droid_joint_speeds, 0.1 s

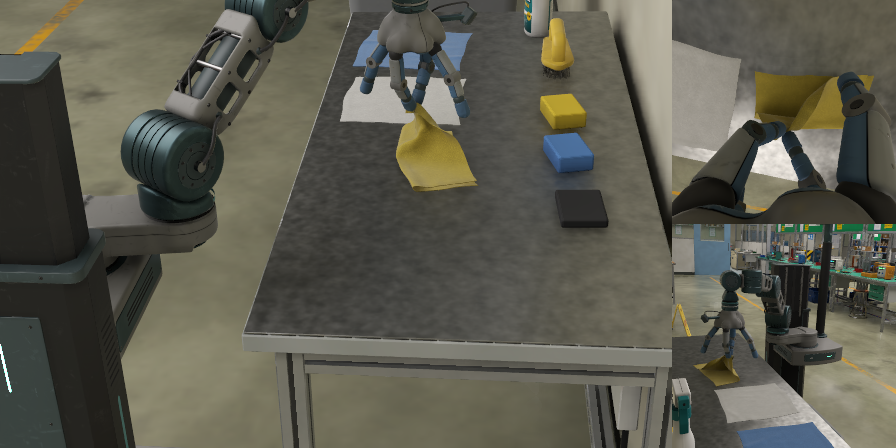R joints 81 -45 43 46 60 90 114, 416 -491 96, 3 -2 -100, -87 50 -3, 0, tips 0 -9 160, 97 0 156, 0 9 160, -97 0 156. Torso joints 433. Camera -1334 -612 837, 86 13 -49, 12 -99 -4

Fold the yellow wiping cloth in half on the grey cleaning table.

[0.09, -0.09, 0.06, -0.09, 0.06, 0.04, -0.08, 1.00, 0.000, 0.000, 0.000, 0.000, 0.000, 0.000, 0.000, 0.000, 0.000, 0.000, 0.000, 0.000, 0.000]
